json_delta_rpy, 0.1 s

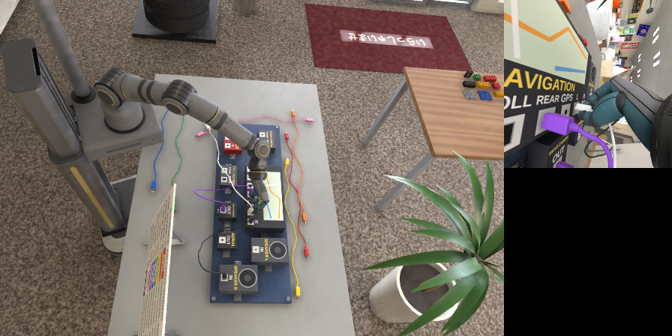R 376 -489 80, -60 -23 -77, 31 -95 5, 2, tips 11 30 103, 13 51 105, 5 38 52. Base. Camera 71 -899 1184, 29 44 -85, 91 -39 11

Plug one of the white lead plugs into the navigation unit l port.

{"arm": {"grip": 0.04, "thumb": {"thumb_x": 0.2, "thumb_y": -1.7, "thumb_z": 0.1}, "index": {"index_x": -0.1, "index_y": 1.6, "index_z": 0.2}}}
